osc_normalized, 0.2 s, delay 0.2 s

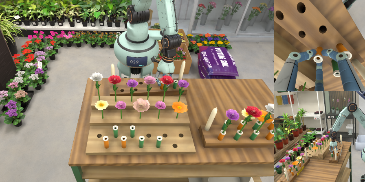R 410 133 76, 8 -5 -100, -30 95 -7, 16, tips 0 -18 146, 13 8 146, -13 8 146. Base. Camera 1262 -60 820, -73 4 -69, 3 100 3

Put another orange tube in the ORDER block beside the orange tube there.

[0.000, 0.000, 0.000, 0.000, 0.000, 0.000, 0.68, 0.000, 0.000, 0.000, 0.011, 0.005, 0.001, -0.008, 0.005, 0.001, 0.000, 0.000, 0.000]
